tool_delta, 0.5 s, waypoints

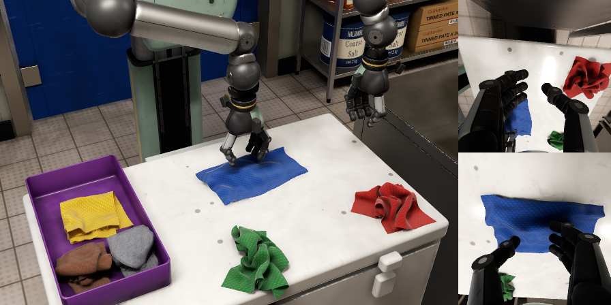R 35 863 1131, 2 100 0, 80 -2 60, 49, tips 0 -34 145, 23 33 147, 0 33 147, -23 33 147. L 339 788 1191, 1 100 1, 42 1 -91, 23, tips 0 21 145, 23 -19 146, 0 -19 146, -23 -20 147. Base. Camera 1780, 0 60 80, 100 0 0

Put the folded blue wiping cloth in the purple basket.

R497515528501502511501t500499500i500500500m500500500r500500500 L500500500500500500501t500500500i500499500m500500500r500499500 B500500500
